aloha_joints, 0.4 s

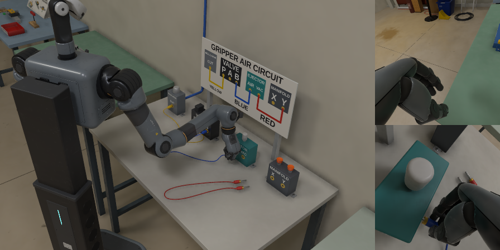R joints 3 19 22 87 4 -100 102, 407 -535 901, 23 35 -91, -53 -74 -42, 7, tips 15 31 124, 24 56 125, 6 54 124, -13 42 57. L joints 1 22 -15 117 -16 -114 129, 470 355 1039, 41 2 -91, 36 -92 14, 26, tips 17 -26 123, 25 -68 125, 6 -69 124, -13 -40 67. Torso joints 825. Base. Camera -956 -920 2059, 75 33 -58, 41 -91 1
[0.011, 0.380, -0.263, 2.041, -0.278, -1.990, 2.258, 0.27, 0.017, -0.026, 0.123, 0.025, -0.068, 0.125, 0.006, -0.069, 0.124, -0.013, -0.040, 0.067, 0.050, 0.325, 0.392, 1.513, 0.071, -1.741, 1.774, 0.07, 0.015, 0.031, 0.124, 0.024, 0.056, 0.125, 0.006, 0.054, 0.124, -0.013, 0.042, 0.057, 0.825, 0.000, 0.000, 0.000]

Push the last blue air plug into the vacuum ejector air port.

[0.019, 0.378, -0.266, 2.032, -0.278, -1.991, 2.259, 0.27, 0.017, -0.025, 0.123, 0.025, -0.068, 0.125, 0.006, -0.069, 0.124, -0.013, -0.040, 0.067, 0.110, 0.356, 0.387, 1.430, 0.078, -1.717, 1.777, 0.00, 0.019, 0.053, 0.117, 0.023, 0.043, 0.121, 0.006, 0.048, 0.120, -0.013, 0.041, 0.058, 0.825, 0.000, 0.000, -0.001]
